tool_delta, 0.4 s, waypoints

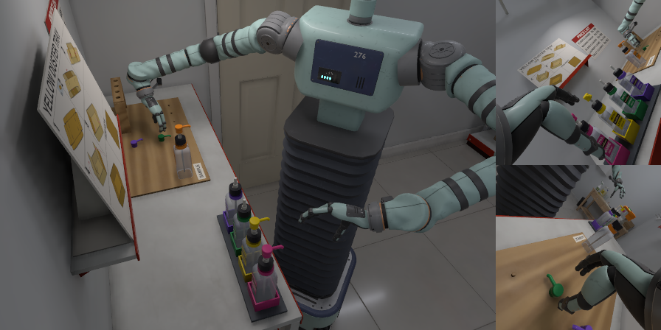R -332 798 1163, 0 100 0, 56 0 -83, 56, tips 13 5 105, 18 73 105, 3 74 106. L 176 654 542, -54 84 6, 82 54 -16, 81, tips 13 10 103, 18 -85 105, 4 -89 105. Base. Camera 879, 1 65 76, 100 -1 0

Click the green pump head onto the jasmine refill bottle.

R500501538499499512488t500506500i500492500m500492500 L500500500500500500500t500500500i500496499m500501500 B500500500
